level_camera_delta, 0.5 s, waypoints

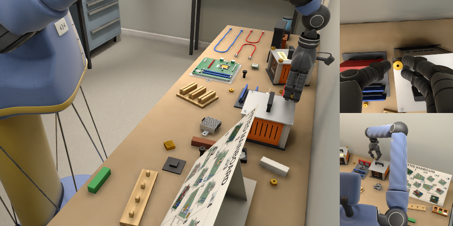R 436 524 874, 0 100 0, -51 0 -86, 19, tips 0 -22 176, 15 20 177, -15 20 178. Base. Camera 662, 0 57 82, 100 -1 0

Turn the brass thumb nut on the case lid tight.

R498501499500390500499t500501500i500499500m500499500 B500500500
